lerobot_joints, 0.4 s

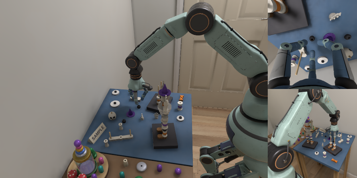R joints 5 33 89 2 48 -40, 528 -50 863, 0 1 -100, 83 55 1, 33, tips 0 -24 146, 21 13 147, -22 13 147. Torso joints 225. Base. Camera 303 760 1549, 23 -78 -59, -97 -23 -8
{"j1.pos": 5.4, "j2.pos": 33.1, "j3.pos": 88.9, "j4.pos": 1.7, "j5.pos": 48.1, "j6.pos": -40.0, "grip.pos": 23, "thumb_x.pos": 0.0, "thumb_y.pos": -24.2, "thumb_z.pos": 146.2, "index_x.pos": 21.1, "index_y.pos": 12.6, "index_z.pos": 147.0, "middle_x.pos": -21.5, "middle_y.pos": 12.6, "middle_z.pos": 146.7, "t1.pos": 225.1, "forward.pos": 0.0, "left.pos": 0.0, "turn_left.pos": 0.0}

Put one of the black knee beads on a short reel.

{"j1.pos": 5.2, "j2.pos": 34.5, "j3.pos": 89.5, "j4.pos": 1.1, "j5.pos": 45.9, "j6.pos": -39.8, "grip.pos": 23, "thumb_x.pos": 0.0, "thumb_y.pos": -25.0, "thumb_z.pos": 146.2, "index_x.pos": 21.0, "index_y.pos": 12.6, "index_z.pos": 147.0, "middle_x.pos": -21.6, "middle_y.pos": 12.6, "middle_z.pos": 146.7, "t1.pos": 225.1, "forward.pos": 0.0, "left.pos": 0.2, "turn_left.pos": 0.0}
